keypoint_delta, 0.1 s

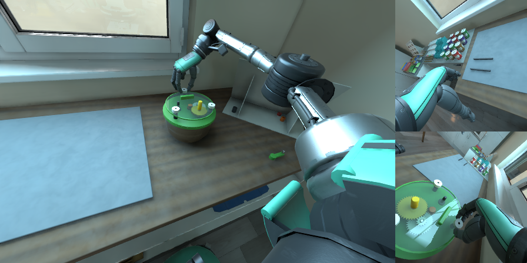R -23 290 537, -3 100 -2, -90 -3 -44, 22, tips 15 25 124, 24 62 125, 6 62 125, -10 40 66, -21 39 59. L -524 236 -79, 0 100 0, 90 0 -43, 96, tips 15 12 123, 21 -106 124, 4 -106 125, -13 -107 122, -28 -104 102. Base. Head -35 35. Camera 448, 8 70 71, 99 -12 0

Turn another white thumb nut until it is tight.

R500500500486499492517500508t501516496i499495498m500497498r500500497l501500497 L501499500 B500500500
